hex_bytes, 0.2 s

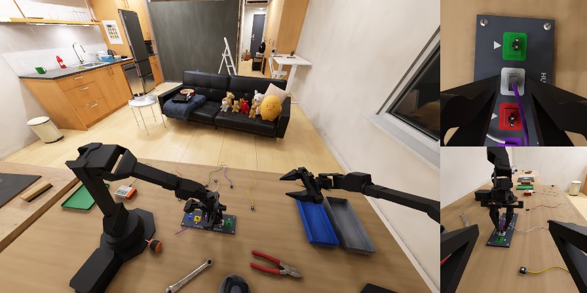R 259 486 356, -99 15 -2, -2 -2 100, 66. L -2 656 303, 34 94 -6, -15 -1 -99, 24. Camera 681, 0 62 78, 100 0 0

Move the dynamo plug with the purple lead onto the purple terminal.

8008008008008008000007FF7FC80180C7FD7FDE72
